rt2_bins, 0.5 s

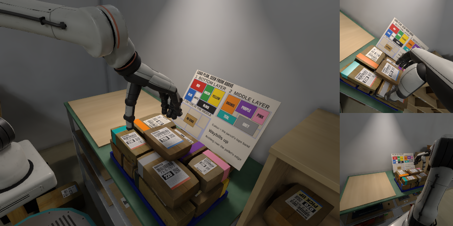R 419 -381 312, 1 0 -100, 99 -14 1, 117, tips 21 -3 177, 30 135 178, 6 136 178, -18 137 173, -39 137 151. Base. Camera 67 -735 625, 68 53 -51, 65 -76 8

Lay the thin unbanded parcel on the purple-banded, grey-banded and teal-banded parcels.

0 117 130 139 128 128 128 36 128 128 128 128 128 128 128 128 128 128 128 128 128 128 128 128 128 128
